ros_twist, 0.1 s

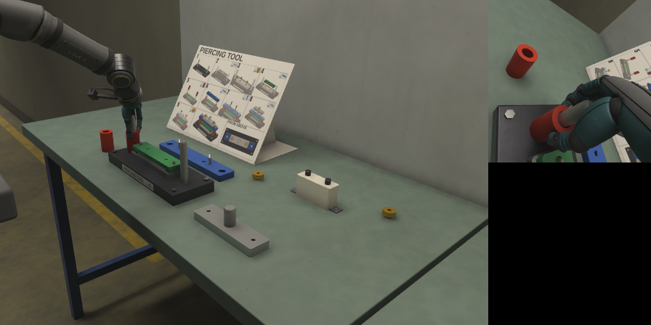R 507 -24 88, -2 1 -100, 69 72 -1, 33, tips 13 15 104, 20 61 105, 5 60 105. Base. Camera 0 -1093 500, 59 70 -40, 77 -64 2

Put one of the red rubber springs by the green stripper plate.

twist: {linear: {x: 0.004, y: 0.000, z: 0.103}, angular: {x: 0.00, y: 0.00, z: 0.00}}
gripper: {position: 0.038}
thumb: {thumb_x: 0.004, thumb_y: -0.024, thumb_z: -0.001}
index: {index_x: 0.000, index_y: 0.026, index_z: 0.000}
middle: {middle_x: 0.000, middle_y: 0.036, middle_z: -0.001}
cmd_vel: {linear: {x: 0.000, y: 0.000}, angular: {z: 0.00}}
